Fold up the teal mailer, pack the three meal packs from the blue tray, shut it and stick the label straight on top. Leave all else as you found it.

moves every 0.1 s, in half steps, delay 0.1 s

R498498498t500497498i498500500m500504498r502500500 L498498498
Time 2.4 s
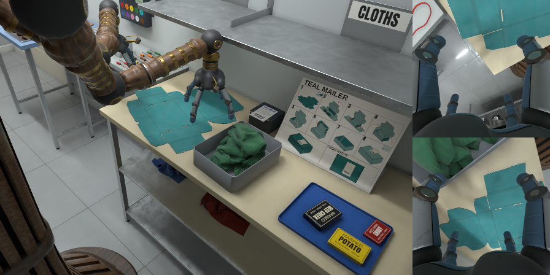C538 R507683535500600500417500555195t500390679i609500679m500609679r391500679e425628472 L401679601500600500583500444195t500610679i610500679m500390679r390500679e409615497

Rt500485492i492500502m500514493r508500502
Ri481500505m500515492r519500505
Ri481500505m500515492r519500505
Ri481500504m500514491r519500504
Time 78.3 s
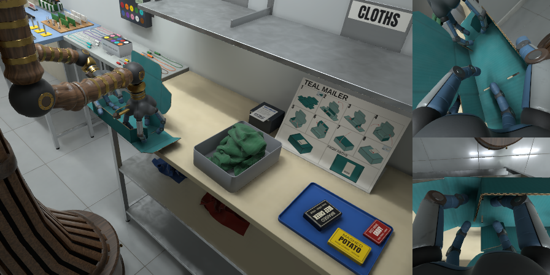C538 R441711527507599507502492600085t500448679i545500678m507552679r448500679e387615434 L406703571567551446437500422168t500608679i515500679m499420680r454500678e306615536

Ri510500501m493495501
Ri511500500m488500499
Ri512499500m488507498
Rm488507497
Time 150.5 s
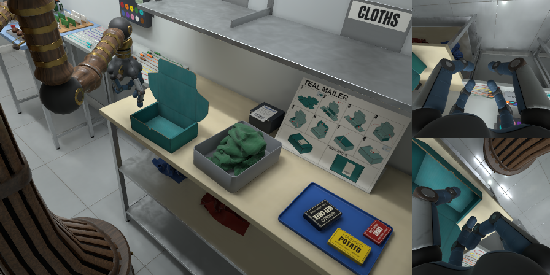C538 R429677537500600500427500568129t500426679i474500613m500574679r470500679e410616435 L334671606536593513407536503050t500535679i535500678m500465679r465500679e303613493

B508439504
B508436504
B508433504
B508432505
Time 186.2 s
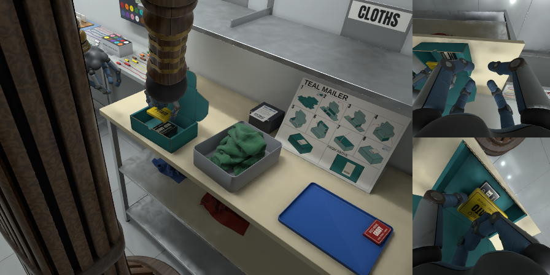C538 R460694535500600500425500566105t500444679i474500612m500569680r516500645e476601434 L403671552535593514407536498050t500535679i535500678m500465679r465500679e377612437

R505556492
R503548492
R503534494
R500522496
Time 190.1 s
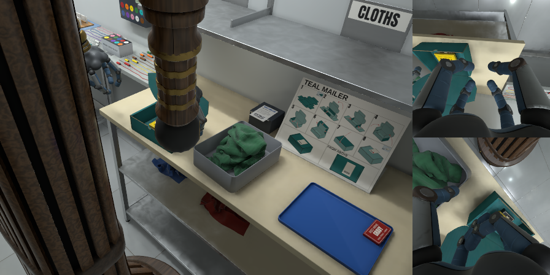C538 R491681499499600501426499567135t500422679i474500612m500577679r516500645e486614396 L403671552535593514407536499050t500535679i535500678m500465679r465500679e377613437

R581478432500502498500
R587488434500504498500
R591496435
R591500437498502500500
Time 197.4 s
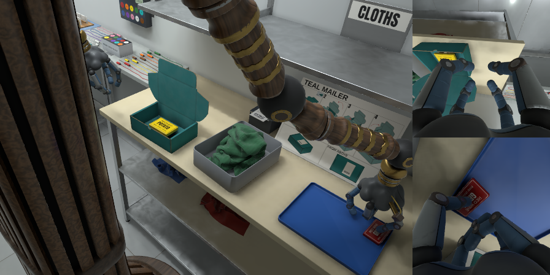C538 R637711416500600499434501575069t500457677i474500612m500545679r516500645e543595408 L403671552535593514407535499050t500535679i535500678m500465679r465500679e377613438

R483500506t500501502
R479500508t500502503
R477500510
R477500510
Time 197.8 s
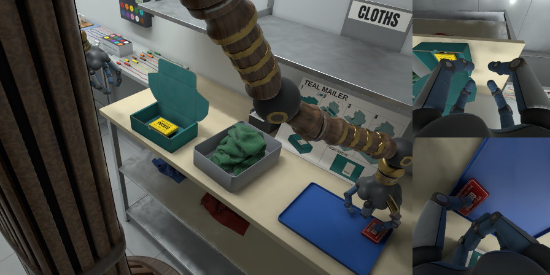C538 R634710417501600499434501575068t500457680i474500612m500545679r516500645e539598409 L403671552535593514407535499050t500535679i535500678m500465679r465500679e377613437

R479498510
R486488503t500500499
R494478495t500495499e493500509
R512478481t500496499
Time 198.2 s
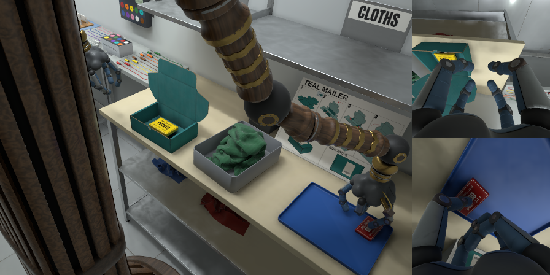C538 R632708418500600500434500575069t500457679i474500612m500545679r516500645e535599410 L403671552535593514406535499050t500535679i535500678m500465679r465500679e377613437

R527484467t500499500
R532488463t500501500
R525488468
R514492481
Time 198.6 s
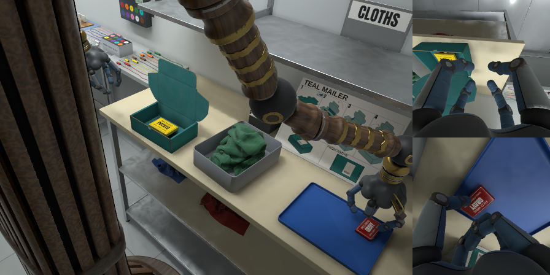C538 R637706412499600500434500575070t500455679i474500612m500545679r516500645e541596408 L403671552535593514407535499050t500535679i535500678m500465679r465500679e377613437

hold
hold
hold
hold
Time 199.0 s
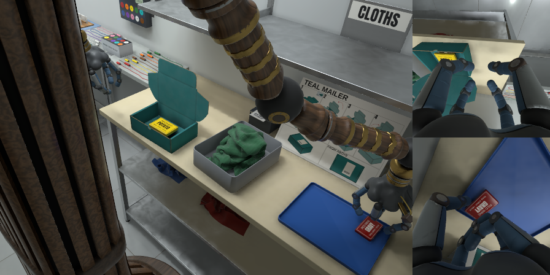C538 R638705411500600500434500575070t500455679i474500612m500545679r516500645e542596408 L403671552535593514407535499050t500535679i535500678m500465679r465500679e377613437

R498508500500502500500
R500518500
R500520500
R498520500
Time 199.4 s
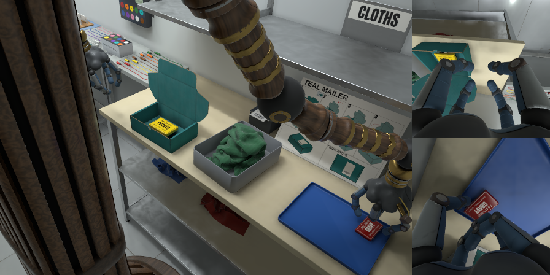C538 R638708411499600500435500576070t500455679i474500612m500545679r516500645e544595407 L403671552535593514407535499050t500535679i535500678m500465679r465500679e377613437

R496518500
R498514498
R498506500
hold
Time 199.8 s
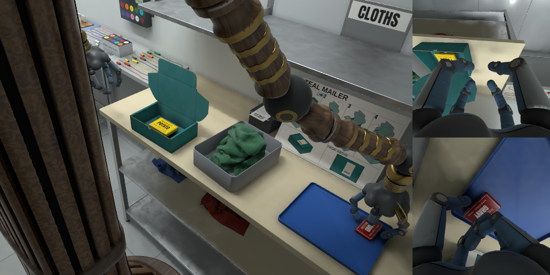C538 R639712411499600500435500576070t500455679i474500612m500545679r516500645e547593406 L403671551535593514407535499050t500535679i535500678m500465679r465500679e377613437

hold
hold
hold
Rt500503503m500497501
hold
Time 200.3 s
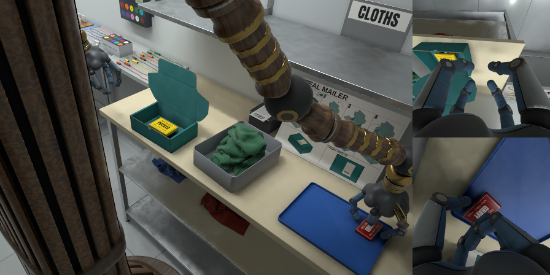C538 R639712411499600500435500576069t500456680i474500612m500544679r516500645e546594406 L403671552535593514406535499050t500535679i535500678m500465679r465500679e377613437

Rt500503502m500497501
Rt500506501m500497501
Rt500507500m500497501
Rt500508499m500497501
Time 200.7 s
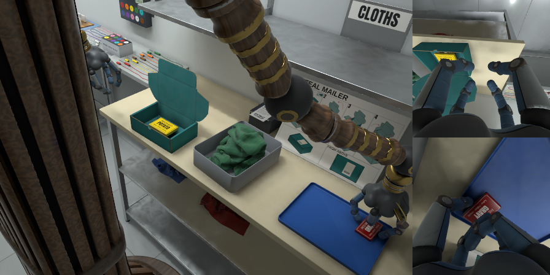C538 R639712411499600500435500576059t500462682i474500612m500541681r516500645e546594406 L403671552535593514406535499050t500535679i535500678m500465679r465500679e377613437

Rt500509498m500497501
Rt500511497m500497501
Rt500511496m500496500
Rt500511496m500496500
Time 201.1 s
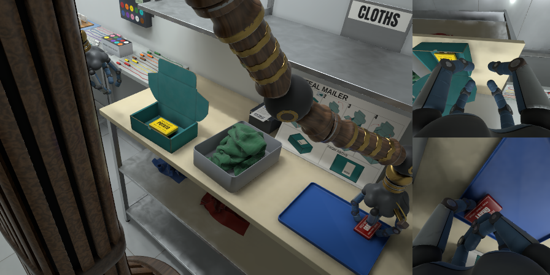C538 R639712411499600500435500576051t500471680i474500612m500541683r516500645e546594406 L403671552535593514406535499050t500535679i535500678m500465679r465500679e377613437

Rt500511496m500494499
Rt500511496
R498498498t500510496
R498484498
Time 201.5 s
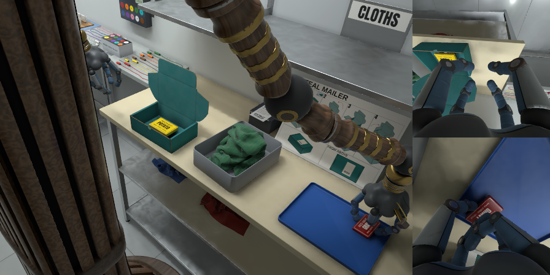C538 R639712411499600500435499576050t500475680i474500612m500545684r516500645e547594406 L403671552535593514406535499050t500535679i535500678m500465679r465500679e377613437

R496466500
R488448501
R478438502
R449444507
